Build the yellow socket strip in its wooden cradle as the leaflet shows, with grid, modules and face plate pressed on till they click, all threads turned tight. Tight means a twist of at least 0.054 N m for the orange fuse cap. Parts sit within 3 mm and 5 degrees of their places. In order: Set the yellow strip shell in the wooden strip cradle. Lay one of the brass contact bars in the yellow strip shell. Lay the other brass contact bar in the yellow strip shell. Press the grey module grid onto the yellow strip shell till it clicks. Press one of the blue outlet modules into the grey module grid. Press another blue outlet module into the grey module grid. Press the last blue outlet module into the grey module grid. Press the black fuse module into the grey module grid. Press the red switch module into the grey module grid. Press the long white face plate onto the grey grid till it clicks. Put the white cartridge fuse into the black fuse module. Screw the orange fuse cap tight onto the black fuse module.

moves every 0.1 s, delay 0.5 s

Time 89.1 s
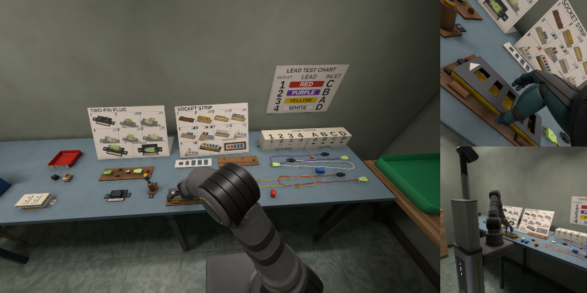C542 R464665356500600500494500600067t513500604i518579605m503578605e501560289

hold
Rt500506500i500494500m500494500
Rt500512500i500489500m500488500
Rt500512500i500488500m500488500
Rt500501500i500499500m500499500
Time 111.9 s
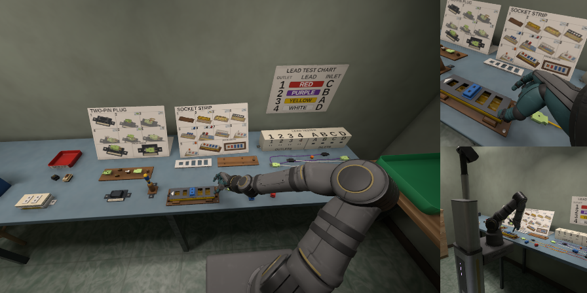C542 R496654355443582497493499600033t513508605i513570606m505536562e571565292

R561506498
R550513499
R538520499
R525521500499500500500
R515518500
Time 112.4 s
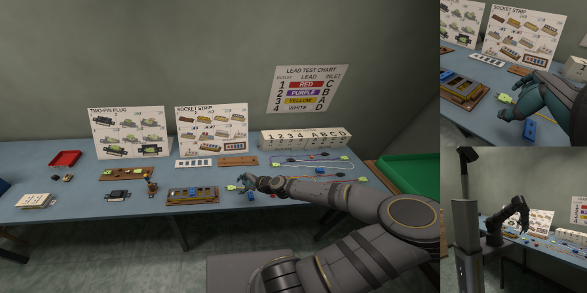C542 R527655354442582497494499600033t513508605i513570606m505536562e585571274

R507512500
hold
hold
R500500501
hold
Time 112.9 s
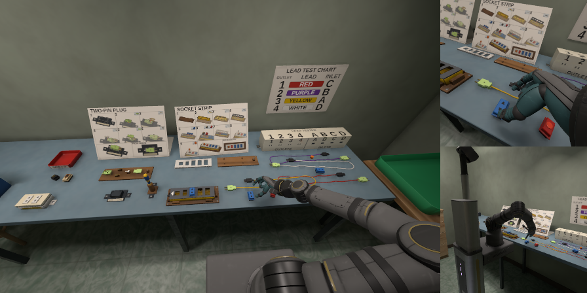C542 R540661354442581497494500600033t513508605i513570606m505536562e591579269

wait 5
R498502501
R496505501
R492511501
R490515500
R488516500
R489514500
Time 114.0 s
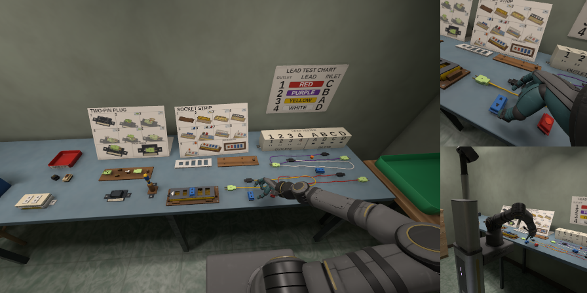C542 R540663354442581497494500600033t513508605i513570606m505536562e592580269

R492511500
R495507500
hold
hold
hold
